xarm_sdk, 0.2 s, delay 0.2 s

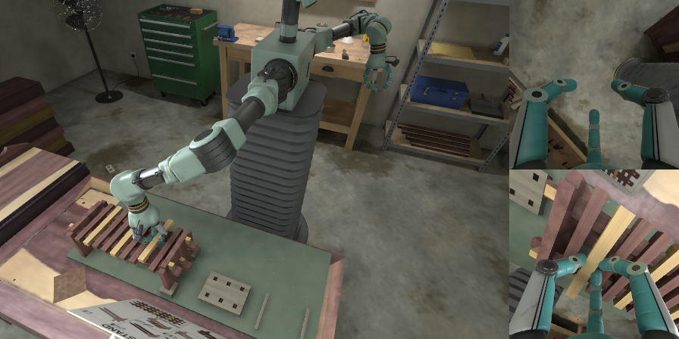R -190 -666 174, 12 0 -99, -99 -1 -12, 17, tips 0 -21 147, 10 10 143, -10 10 144. L 386 238 425, 26 -5 -97, -14 -99 2, 59, tips 0 37 146, 33 -19 147, -33 -19 147. Base. Camera 293 -1054 969, -25 70 -67, 93 36 3
right.set_servo_cartesian([-190.0, -665.5, 173.6, -173.2, -0.1, -89.4])
right.set_gripper_position(104)
right.move_thumb(0.0, -21.3, 146.8)
right.move_index(10.5, 9.8, 142.9)
right.move_middle(-10.4, 9.9, 143.5)
left.set_servo_cartesian([385.8, 238.2, 424.5, 179.0, -15.1, -7.8])
left.set_gripper_position(354)
left.move_thumb(0.0, 37.3, 146.2)
left.move_index(32.8, -18.8, 146.7)
left.move_middle(-32.8, -18.8, 146.7)
base.move(0.0, 0.0, 0.0)

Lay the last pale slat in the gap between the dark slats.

right.set_servo_cartesian([-189.9, -666.5, 166.0, -173.0, 1.3, -89.9])
right.set_gripper_position(15)
right.move_thumb(0.0, -10.2, 142.3)
right.move_index(8.2, 3.7, 140.5)
right.move_middle(-7.1, 3.7, 140.9)
left.set_servo_cartesian([385.8, 238.2, 424.5, 179.1, -15.1, -7.8])
left.set_gripper_position(357)
left.move_thumb(0.0, 37.5, 146.3)
left.move_index(32.9, -18.8, 146.8)
left.move_middle(-32.9, -18.8, 146.8)
base.move(0.1, 0.1, 0.0)
